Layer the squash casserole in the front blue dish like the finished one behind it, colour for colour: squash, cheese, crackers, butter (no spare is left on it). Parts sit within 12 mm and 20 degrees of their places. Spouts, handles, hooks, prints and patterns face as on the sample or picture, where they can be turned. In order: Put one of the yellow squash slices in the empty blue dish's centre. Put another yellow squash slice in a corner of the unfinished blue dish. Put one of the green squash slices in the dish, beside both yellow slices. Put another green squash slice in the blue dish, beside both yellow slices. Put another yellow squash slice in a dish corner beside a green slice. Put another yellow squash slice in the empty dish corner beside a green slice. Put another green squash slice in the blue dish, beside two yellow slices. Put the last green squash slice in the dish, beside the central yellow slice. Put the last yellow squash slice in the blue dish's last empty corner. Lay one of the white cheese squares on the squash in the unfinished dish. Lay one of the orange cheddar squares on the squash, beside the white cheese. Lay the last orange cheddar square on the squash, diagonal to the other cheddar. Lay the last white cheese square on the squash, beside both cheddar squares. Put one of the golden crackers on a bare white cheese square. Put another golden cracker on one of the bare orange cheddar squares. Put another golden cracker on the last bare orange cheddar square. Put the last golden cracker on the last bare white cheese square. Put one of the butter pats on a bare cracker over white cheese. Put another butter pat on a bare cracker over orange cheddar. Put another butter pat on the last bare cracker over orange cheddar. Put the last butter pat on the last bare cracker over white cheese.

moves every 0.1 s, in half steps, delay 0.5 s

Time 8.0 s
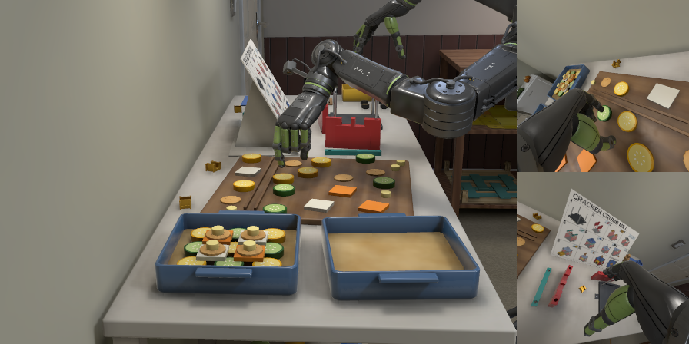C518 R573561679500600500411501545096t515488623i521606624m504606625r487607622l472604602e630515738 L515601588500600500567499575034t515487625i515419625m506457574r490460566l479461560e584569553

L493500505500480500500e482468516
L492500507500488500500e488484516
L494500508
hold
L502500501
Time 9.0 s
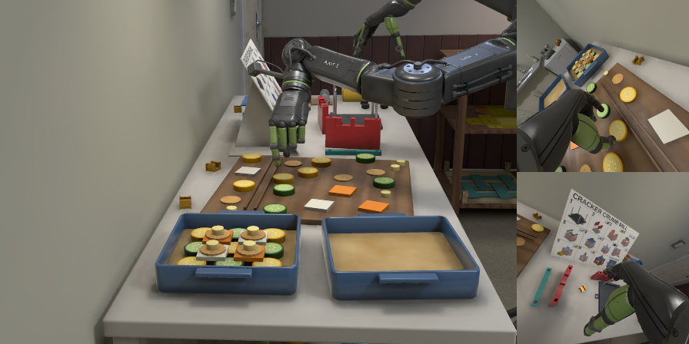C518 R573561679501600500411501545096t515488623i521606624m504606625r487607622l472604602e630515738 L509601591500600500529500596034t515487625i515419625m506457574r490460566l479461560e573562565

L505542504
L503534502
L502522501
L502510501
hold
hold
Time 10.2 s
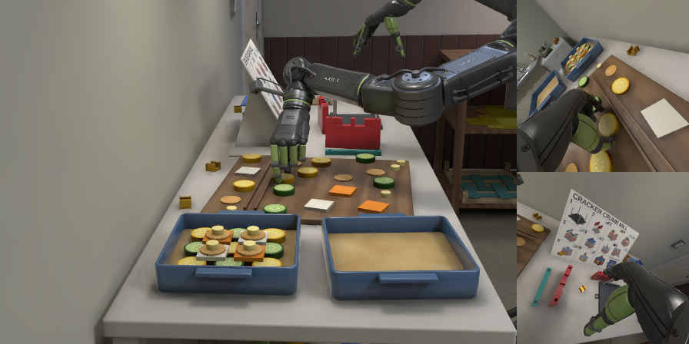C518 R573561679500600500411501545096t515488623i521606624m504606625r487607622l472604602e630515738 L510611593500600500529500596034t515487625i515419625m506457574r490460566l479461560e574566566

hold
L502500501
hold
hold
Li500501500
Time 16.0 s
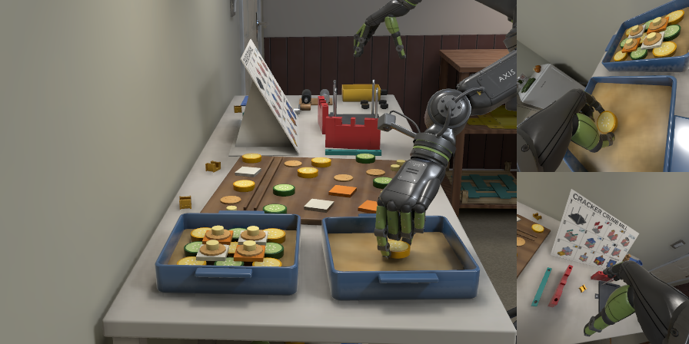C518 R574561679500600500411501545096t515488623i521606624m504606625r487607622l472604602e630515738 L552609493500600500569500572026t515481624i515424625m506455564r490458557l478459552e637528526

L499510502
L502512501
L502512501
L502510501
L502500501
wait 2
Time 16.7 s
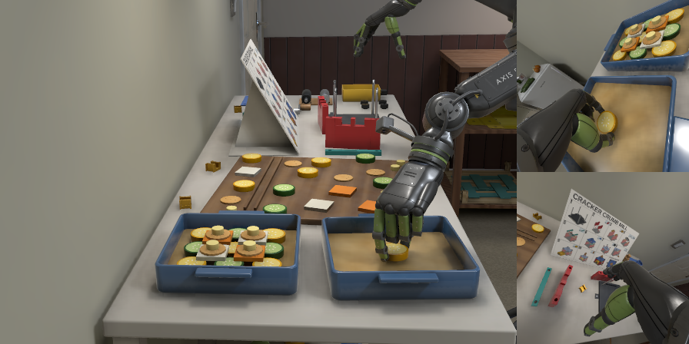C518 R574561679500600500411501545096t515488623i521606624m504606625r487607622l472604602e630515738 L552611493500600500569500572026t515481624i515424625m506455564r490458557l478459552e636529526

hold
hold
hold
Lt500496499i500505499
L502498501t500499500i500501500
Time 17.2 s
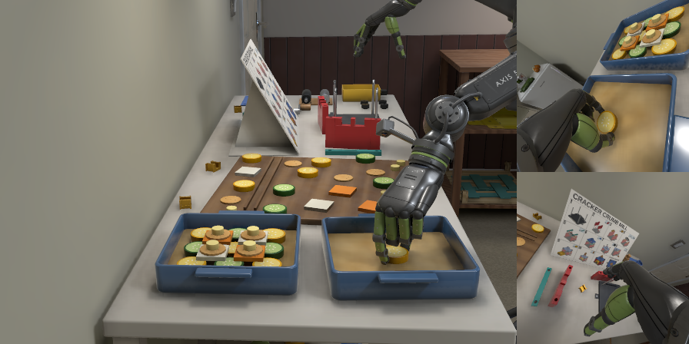C518 R574561679500600500411501545096t515488623i521606624m504606625r487607622l472604602e630515738 L552611493500600500569500572025t515481624i515425625m506455564r490458557l478459552e635529526

L502496501t500501500i500498500
L500494503t500503500i500496500
L500484503t500504500i500496500
L500472503t500504500i500498500m500500501
L493454515m500501505r500500502l501502502
L482442532m500500506r501503504l501502503
L462456557500498500500m500500506r500502506l500501505
L445480582500496500500m500500505r500500504l500500504
L438494591500494500500r500499503
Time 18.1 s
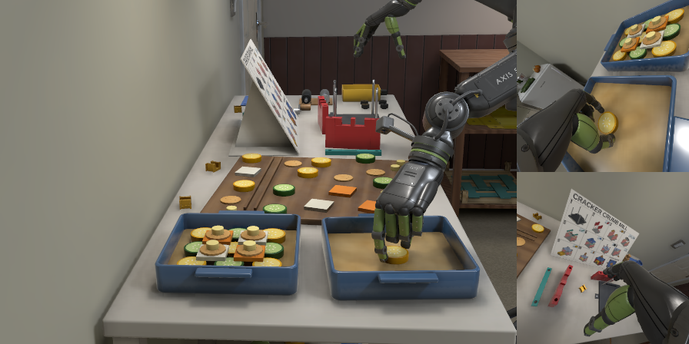C518 R574561679500600500411501545096t515488623i521606624m504606625r487607622l472604602e630515738 L552608493500600500569500572032t515485624i515420625m506455564r490458557l478459552e637528526

L438500591500492500500r500500502l501500502
L439502592500490500500m500500501r500500502
L438502594500490500500
L437502593500490500500r500500501l500500501
L437502593500490500500
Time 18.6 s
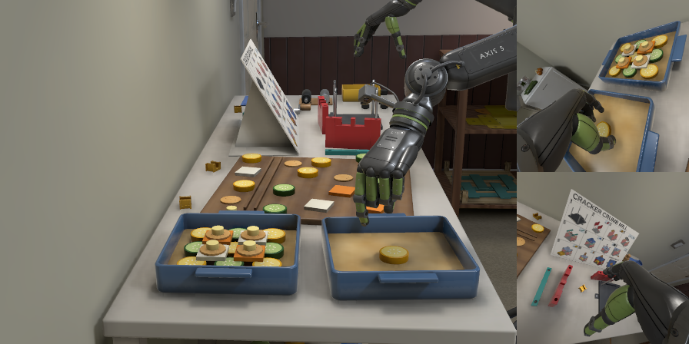C518 R574561679500600500411500545096t515488623i521606624m504606625r487607622l472604602e630515738 L544598505500600500568500573033t515486624i515420625m506456572r490460563l478461557e633526527

L439502592500490500500
L439500592500490500500
L438500591500490500500
L438500591499490502500
L439502592499490502500e415546578
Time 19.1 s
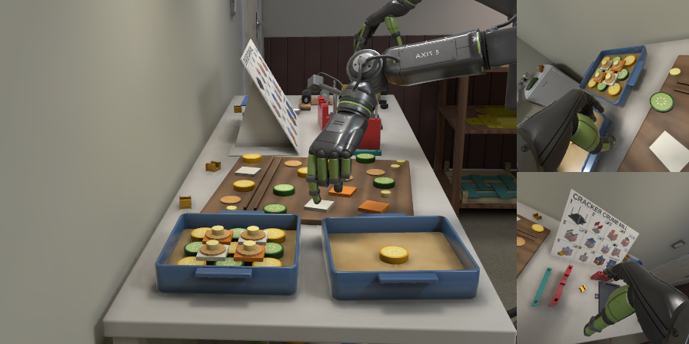C518 R574561679500600500411500545096t515488623i521606624m504606625r487607622l472604602e630515738 L526598530500600500561500579033t515486624i515420625m506456574r490459565l479461559e614536529

L439502592500488500500
L439502590499490502500
L444508583499490502500
L455514569499492502500
L466518555499494502500
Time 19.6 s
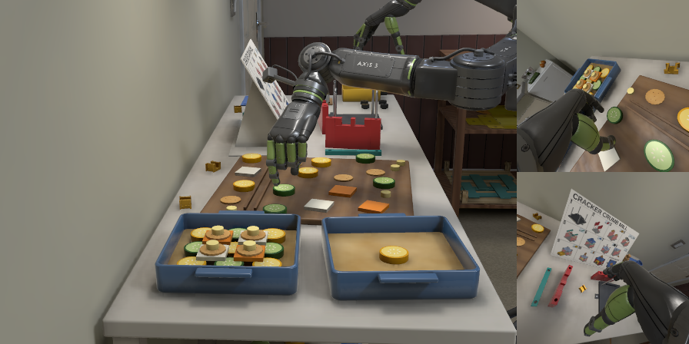C518 R573561679500600500411500545096t515488623i521606624m504606625r487607622l472604602e630515738 L508598555500600500553500585033t515486624i515420625m506456574r490459566l479461560e590555543

L481520533
L492520517
L499512504
L502504501
hold
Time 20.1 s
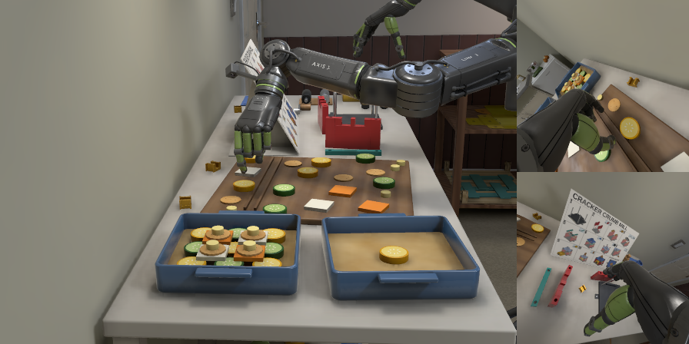C518 R573561679500600500411501545096t515488623i521606624m504606625r487607622l472604602e630515738 L491600579500600500544500590033t515486624i515420625m506456574r490459566l479461560e570563571

hold
hold
hold
hold
hold
L504512501
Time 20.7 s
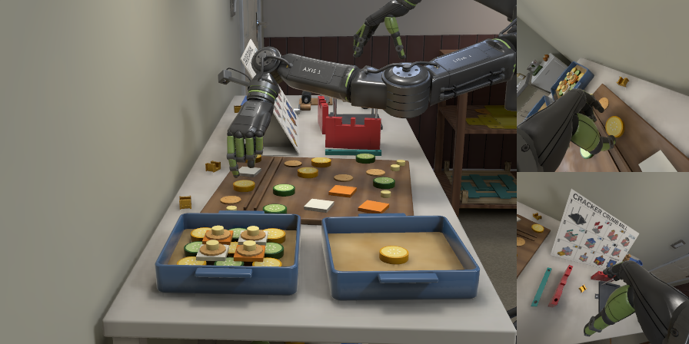C518 R573561679501600500411501545096t515488623i521606624m504606625r487607622l472604602e630515738 L489603583500600499543501590033t515486624i515420625m506456574r490459566l479461560e569564573

L503524502
L500532503
L500534503t500495500i500505500
L502528501
L503518500t500495500i500505500
L504508501t500499500i500501500
Lt501495499i501505499m500500498r500500499l500499499
L502502501t500494499i501507499m500500497r500500497l501500497
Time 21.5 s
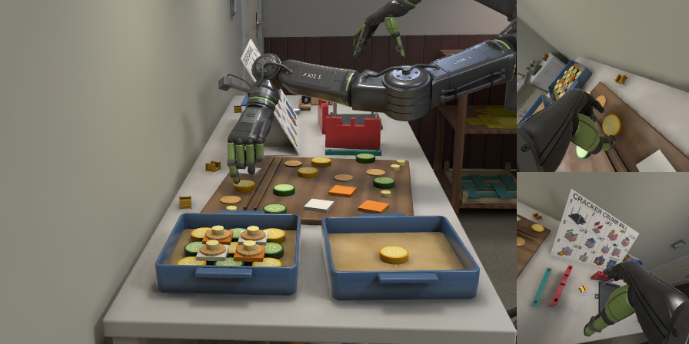C518 R573561679501600500411501545096t515488623i521606624m504606625r487607622l472604602e630515738 L489609583500600499543501590033t515486624i515420625m506456574r490459566l479461560e570566574

Lt500493499i501507499m500500497l501500497
Lm500500497r500500497l501500497
Lm500500497r500500497l501500497
L503498500m500500497
L503488500m500500497r500500497l500500498
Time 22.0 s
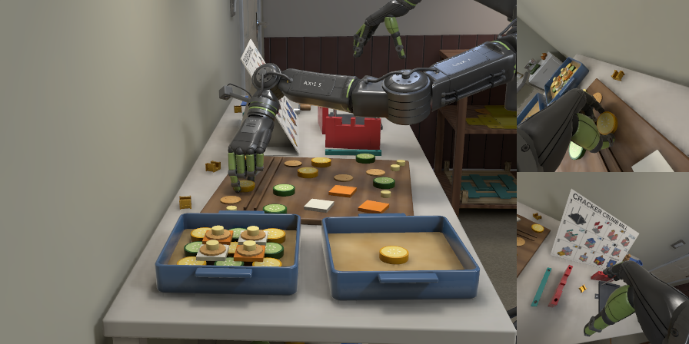C518 R573561679500600500411501545096t515488623i521606624m504606625r487607622l472604602e630515738 L489612583500600499543501590027t515482624i515424625m506456574r490459566l479461559e570567574

L503474500
L507452491m500500497r500499498l500499499
L514438476500502500500e506470469
L527448447501504498500e523470442
L538466420501506498500t501493499m500499499r499499499l500499499
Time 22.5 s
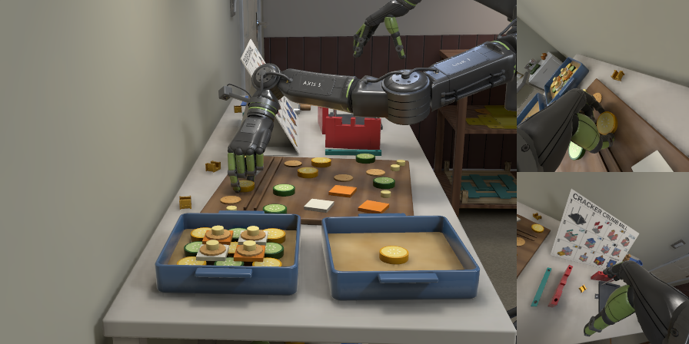C518 R573561679501600500411501545096t515488623i521606624m504606625r487607622l472604602e630515738 L489612583500600499543501590026t515482624i515425625m506456568r490460561l479461555e570567574

L545484405500508500500
L547494405500510500500
L546500406500510500500
L545500405500510500500
L546498406502510501500
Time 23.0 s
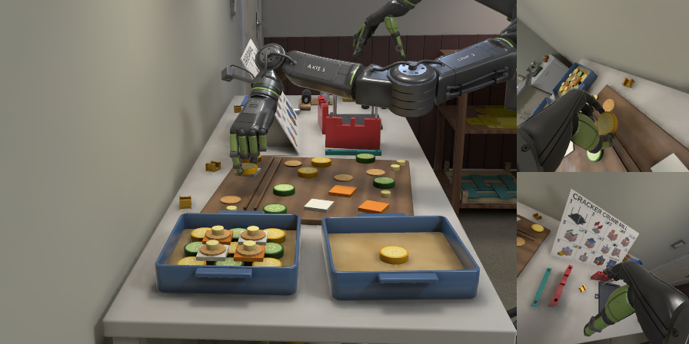C518 R573561679500600500411501545096t515488623i521606624m504606625r487607622l472604602e630515738 L492600577500600500544500590026t515482624i515425625m506456565r490459558l479460553e572562567

L549498403502510501500
L547500405500510500500
L545500405500510500500
L545500405500510500500
L546500404500510500500
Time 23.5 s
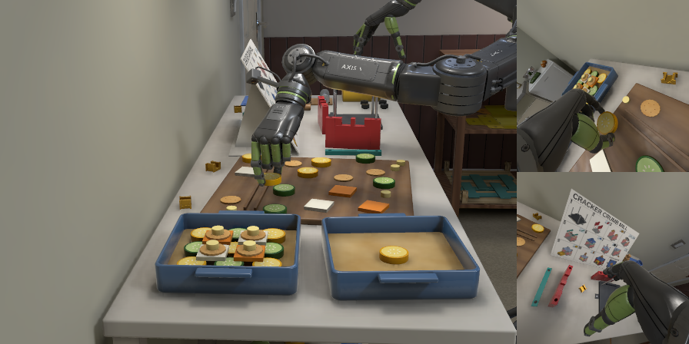C518 R573561679501600500411501545096t515488623i521606624m504606625r487607622l472604602e630515738 L504598550500600499552500585026t515482624i515425625m506455564r490458558l478459552e588556544

L547500405500510500500e553464481
L546498404500510500500e547470486
L545500405500510500500e539476490
L545500405499510502500
L543500407499508502500
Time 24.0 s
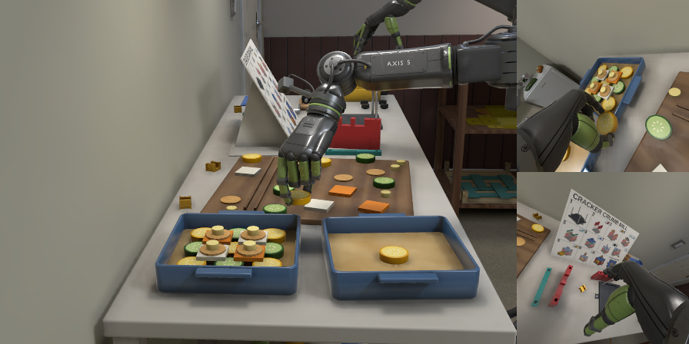C518 R574561679501600500411501545096t515488623i521606624m504606625r487607622l472604602e630516738 L516598524500600500560500580026t516482624i515425625m506455564r490458558l478459552e607542532

L543504407500506500500
L537520422500506500500
L530534440
L518546468
L506548492
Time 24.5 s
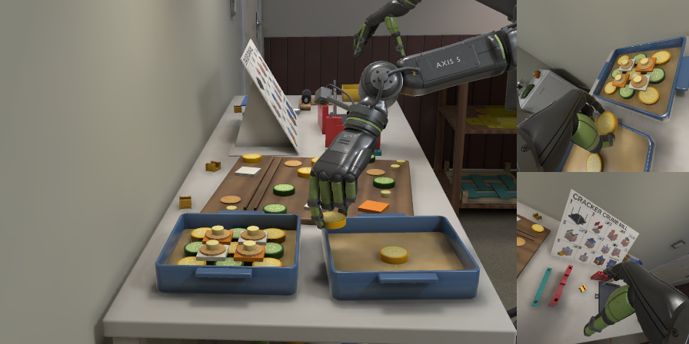C518 R574561679500600500411501545096t515488623i521606624m504606625r487607622l472604602e630515738 L529598494500600500569500573026t516482624i515425625m506455564r490458558l478459552e620533528

L500538503
L500524503
L502512501
hold
hold
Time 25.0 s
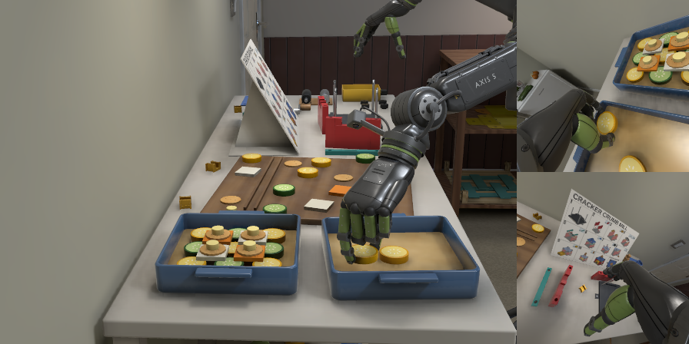C518 R574561679500600500411501545096t515488623i521606624m504606625r487607622l472604602e630515738 L537606478500600501571500570026t516482624i515425625m506455564r490458558l478459552e620537527

hold
hold
hold
L500500503
hold
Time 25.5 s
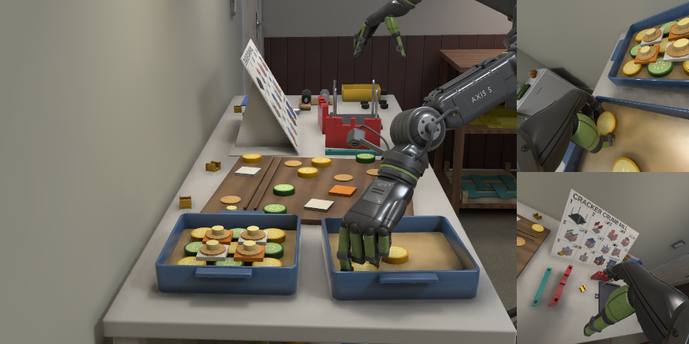C518 R574561679500600500411501545096t515488623i521606624m504606625r487607622l472604602e630515738 L537611478500600500571500570026t516482624i515425625m506455564r490458558l478459552e618538528

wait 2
Lt500497500i500503500
L502498504t501500500i500501500
L500496503t500502500i500498500
L502494501t500503500i500497500
L502486501
L502474501t500502500m500500502r500500501l500500501
L497458510i500499500m500501505r500501504l500500503
L491446524t500501500i500499500m500500506l500501503
L479456552500498500500i500499500m500500506r500500504l500500503
L468474579i500499500m500501505r500499503l500500502
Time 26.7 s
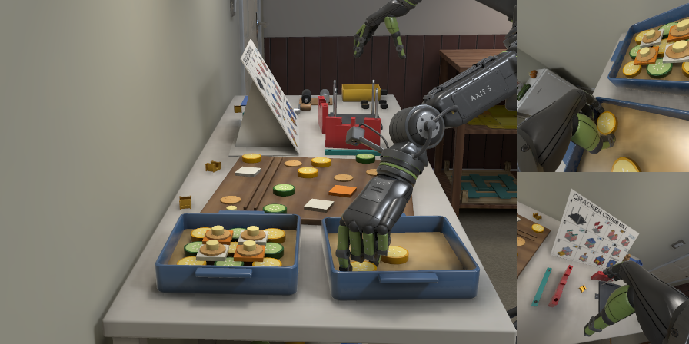C518 R574561679500600500411501545096t515488623i521606624m504606625r487607622l472604602e630515738 L536610479500600500571500570030t516484624i515423625m506455564r490458558l478459552e619537528

L461490591500494500500r500500502
L458498595500492500500r500500502l500500502
L457502596500492500500m500500501
L458502595500492500500
L458502595500492500500r500501501l501501501
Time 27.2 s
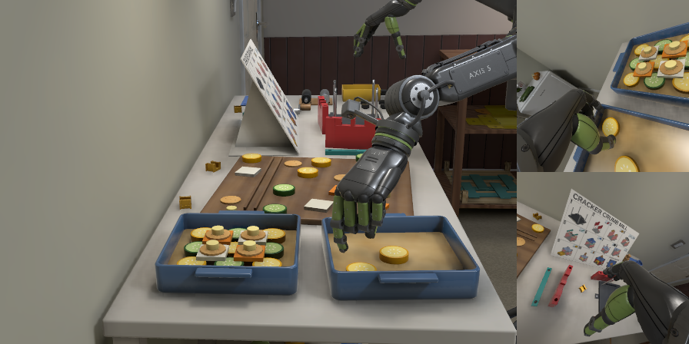C518 R574561679500600500411500545096t515488623i521606624m504606625r487607622l472604602e630515738 L534599484500600500571500571032t516486624i515421625m506456570r490459562l478460556e621534527

L458500595500490500500
L458502594500490500500r500501501
L458502594500492500500l501501501
L460506589500492500500
L465510579500492500500
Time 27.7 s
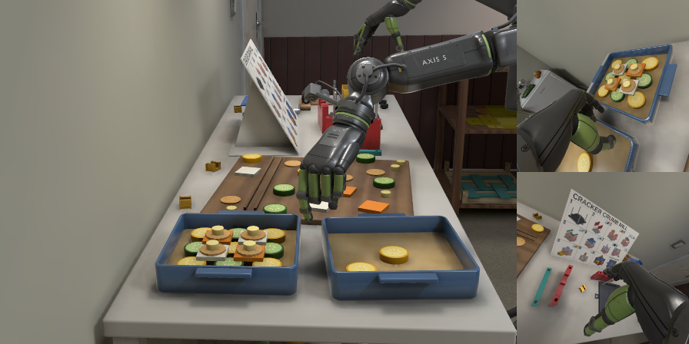C518 R574561679500600500411501545096t515488623i521606624m504606625r487607622l472604602e630515738 L521598512500600499565500576032t516486624i515420625m506457574r490459565l478460558e612537530

L471514566500492500500
L480518551500494500500
L488520531
L496518515
L502512504
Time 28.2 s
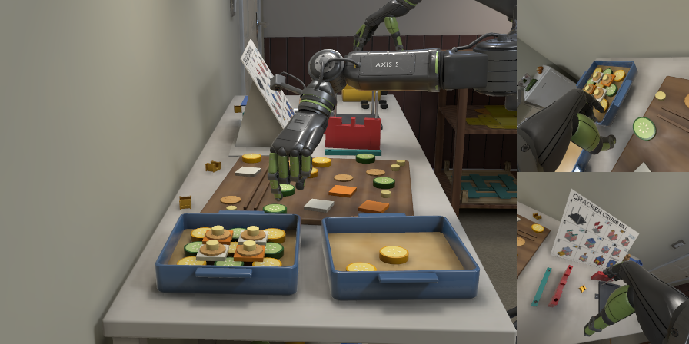C518 R574561679500600500411501545096t515488623i521606624m504606625r487607622l472604602e630515738 L510598535500600499559501581032t516486624i515420625m506457574r490460566l479461560e600548535

hold
hold
hold
L502512501
L502524501
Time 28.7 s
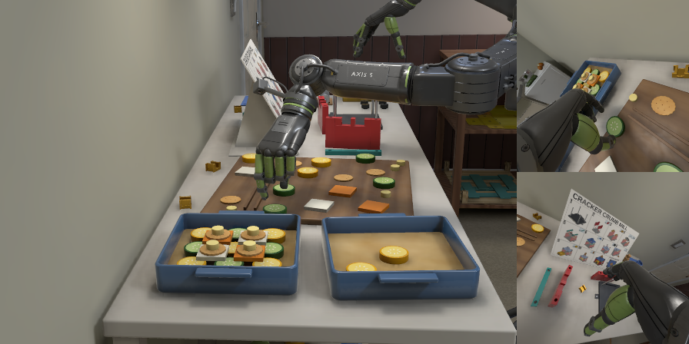C518 R573561679500600500411501545096t515488623i521606624m504606625r487607622l472604602e630515738 L505603546500600499555500584032t516486624i515420625m506457574r490460566l479461560e591556542

L502534501
L502538501t500495500i500505500
L502530501
L502518501i500505500
L503508500i500502500
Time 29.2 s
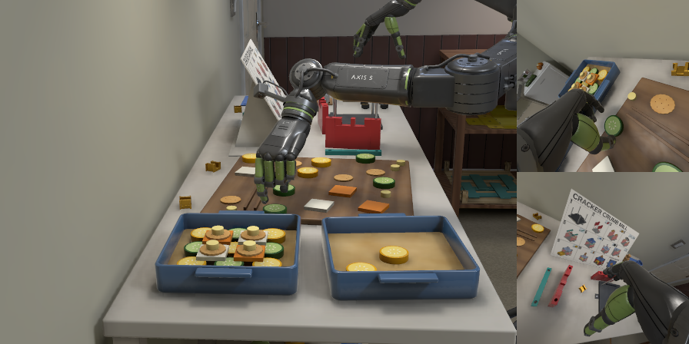C518 R574561679500600500411501545096t515488623i521606624m504606625r487607622l472604602e630515738 L504605546500600500555500583032t516486624i515420625m506457574r490460566l479461560e591556542

L503504500t500494499i501505499m500500498r500500498l500499498
L503504500500498500500i501506499m500500497r500500497l501500497
Lt500493499i501507499m500500497
L502502501500500500500m500500497r500500497l500500497
Lm500500497r500500497
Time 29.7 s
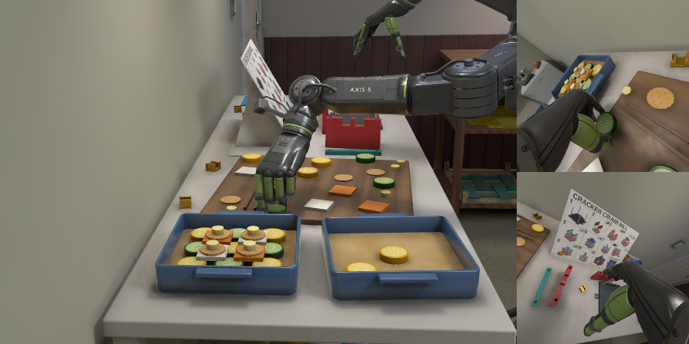C518 R574561679500600500411501545096t515488623i521606624m504606625r487607622l472604602e630515738 L504612547500600500555500583027t515483624i515424625m506457574r490460566l479461560e591558543

Lm500500497l500500498
L503490500i500506500m500500497r500500497l501499498
L504474498
L507450491m500500497r500499498l500499498
L517436478500502500500
L539446451500506500500
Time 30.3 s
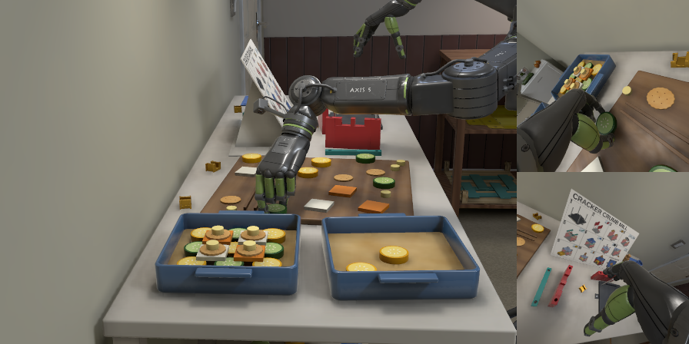C518 R574561679500600500411501545096t515488623i521606624m504606625r487607622l472604602e630515738 L504612547500600500555500584026t515482624i516425625m506457569r490460561l479461555e591558543

L554466425500508500500m500499499r500499499l500499499
L561484413500508500500
L562494412500508500500e574436464
L564500413500508500500
L563500414502508501500
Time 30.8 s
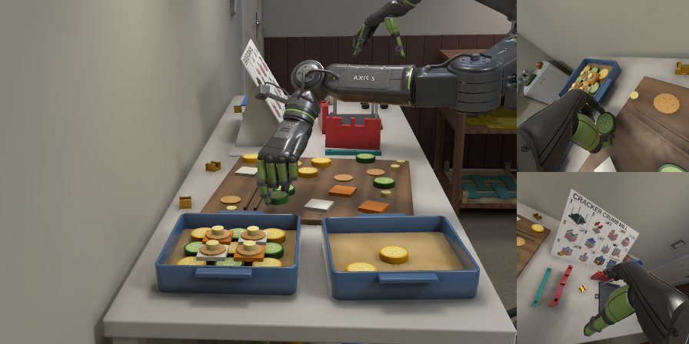C518 R573561679501600500411501545096t515488623i521606624m504606625r487607622l472604602e630515738 L507601543500600500556500583026t515482624i515425626m506457565r490459559l479460553e596551538

L564500410500508500500
L564500410500508500500
L562500412500508500500
L561498413500508500500
L561500413500508500500
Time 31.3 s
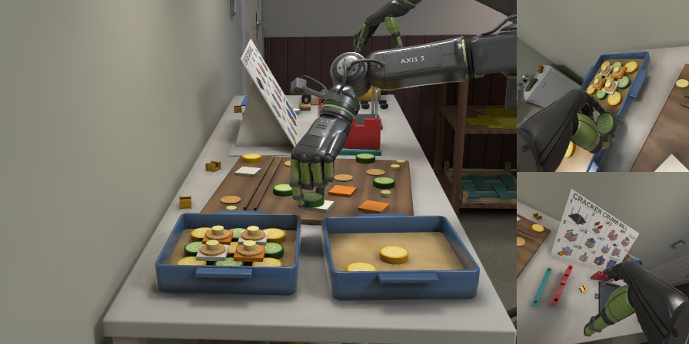C518 R574561679501600500411501545096t515488623i521606624m504606625r487607622l472604602e630515738 L522598521500600500562500579027t515482624i515425626m506456564r490459558l478459552e612537530

L560506415500508500500
L551520426
L542534441497504500500
L524544470
L508548493
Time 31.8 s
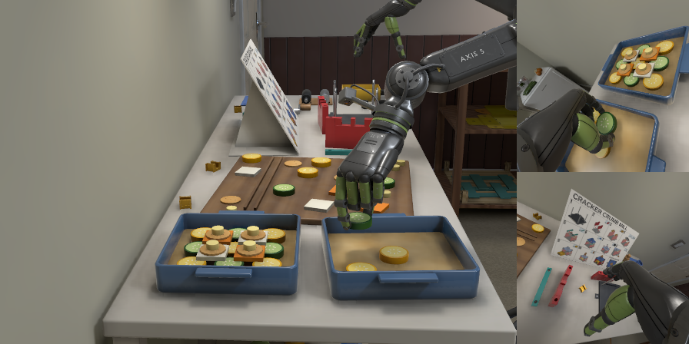C518 R574561679500600500411501545096t515488623i521606624m504606625r487607622l472604602e630515738 L540598494500600500568500573027t515482624i515425626m506456564r490459558l478459552e630526527

L500538503
L500524503
L502512501
hold
hold
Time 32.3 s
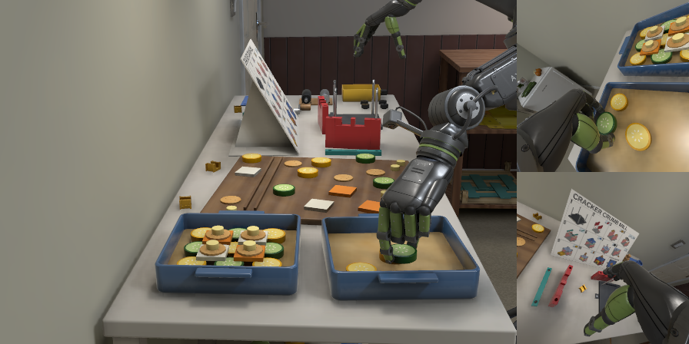C518 R574561679500600500411500545096t515488623i521606624m504606625r487607622l472604602e630515738 L551607479500600500571500570027t515482624i515425626m506456564r490459558l478459552e632530526

hold
L500500503t500496500i500503500
L500498503t500499500i500500501
L502496501t500502500i500498500
L502494501t500505500i500496500
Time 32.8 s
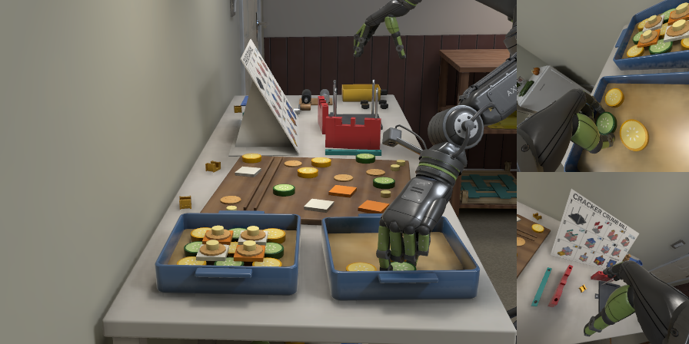C518 R574561679500600500411501545096t515488623i521606624m504606625r487607622l472604602e630515738 L551611479500600500571500570027t515482624i515425626m506456564r490459558l478459552e631531526

L502484501i500497499
L499472504t500502500i500497500m500500502r500500502l500501501
L496454515m500501505r500501504l500500503
L489446530i500499500m500501507l500500503e516484502
L478456559m500500506l500501503
L466476588m500500505r500500502l500501503
L459492600501502498500r500500502
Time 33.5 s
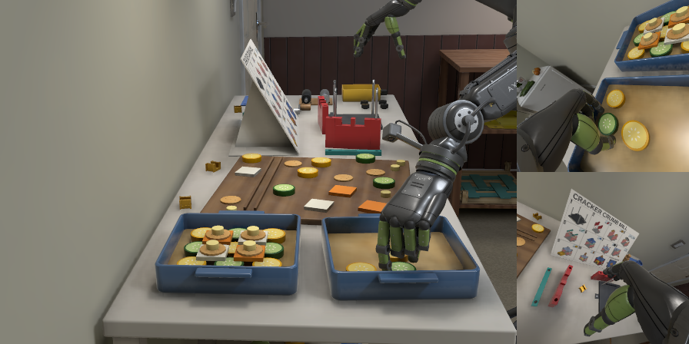C518 R574561679500600500411501545096t515488623i521606624m504606625r487607622l472604602e630515738 L551607479500600500571500570033t515486624i515420626m506456565r490459558l478459552e632530526

L458500602503504500500r500500502
L458502602502506501500r500500502l501500502
L460502601500506500500r500500502
L460502601500504500500r500500502
L459502600500504500500l500501501
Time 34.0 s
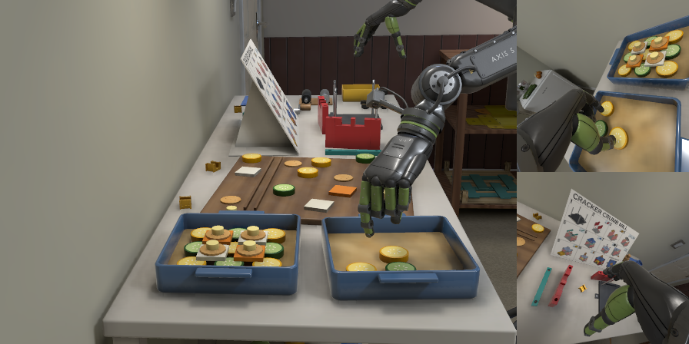C518 R574561679500600500411500545096t515488623i521606624m504606625r487607622l472604602e630515738 L545598494500600499571501570033t515486624i515420626m506457573r490460562l478460557e633525527

L459502600500506500500
L460502599500506500500
L460500601501504498500
L460500601503504500500
L460502599502506501500
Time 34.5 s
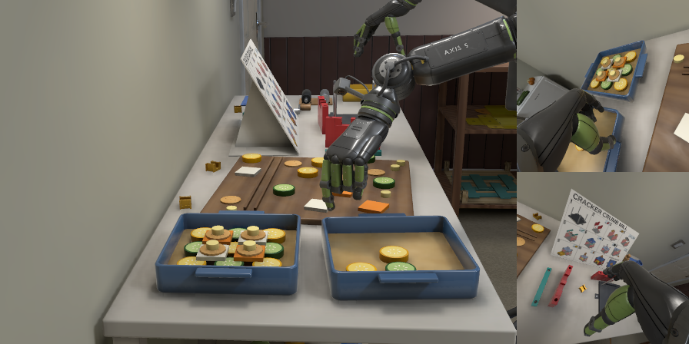C518 R574561679500600500411500545096t515488623i521606624m504606625r487607622l472604602e630515738 L533598521500600500574500567033t515486624i515420626m506457574r490460566l479460559e625527528

L460502599499506502500
L461504597500504500500
L464508591500504500500
L470514576500504500500
L478518557500504500500
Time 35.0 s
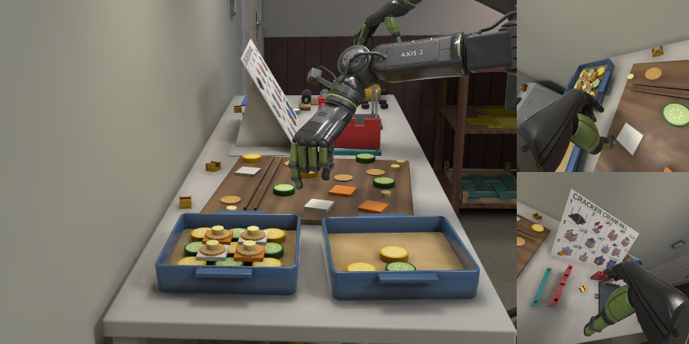C518 R574561679500600500411501545096t515488623i521606624m504606625r487607622l472604602e630515738 L521598549500600500577500563033t515486624i515420626m506457574r490460566l478461560e611537530

L488520534
L495520516
L501512506
hold
hold
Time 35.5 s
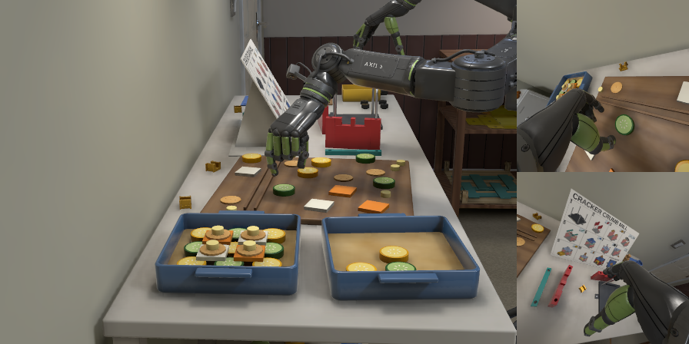C518 R573561679500600500411501545096t515488623i521606624m504606625r487607622l472604602e630515738 L511600572501600500580499560033t515486624i515420626m506457574r490460566l478461560e593554540

hold
hold
hold
hold
L503500500
hold
